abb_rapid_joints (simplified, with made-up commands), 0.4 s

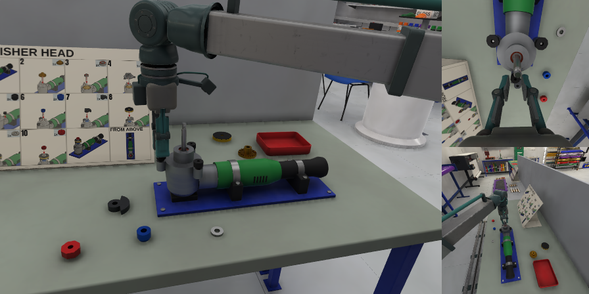R joints 37 92 242 242 0 -92 138, 808 -562 130, 0 0 -100, -10 100 0, 23. Torso joints 687. Base. Camera 846 -4 403, -25 -86 -44, -97 25 7
MoveAbsJ [36.5,91.9,242.5,242.5,0.0,-92.1,137.7], v10, fine, tool0;
g_MoveTo 23.1;
Set_torso [686.6];
Set_base [0.0,0.0,0.0];

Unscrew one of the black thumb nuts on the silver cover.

MoveAbsJ [36.5,91.2,241.4,241.4,-0.2,-90.9,153.5], v30, fine, tool0;
g_MoveTo 15.1;
Set_base [-0.2,0.0,0.0];
